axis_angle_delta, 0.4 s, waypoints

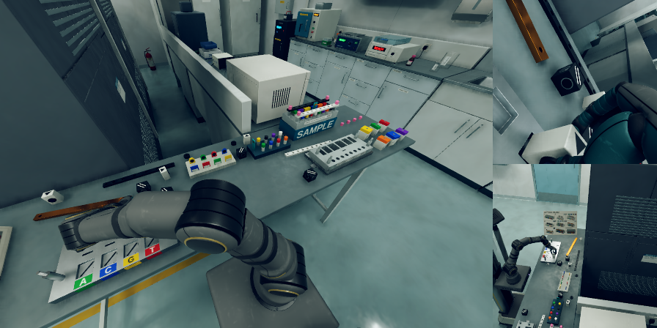R 412 317 69, 9 -28 -96, 99 -3 10, 10, tips 7 23 103, 13 55 106, 5 38 53. Base. Camera 11 123 583, 62 -32 -72, -45 -89 0

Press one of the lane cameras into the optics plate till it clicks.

position: 0.0 0.0 -1.0; gripper: 0.0; thumb: 0.7 3.1 -1.3; index: 0.5 -3.2 -1.5
base: 0.0 -0.1 0.0
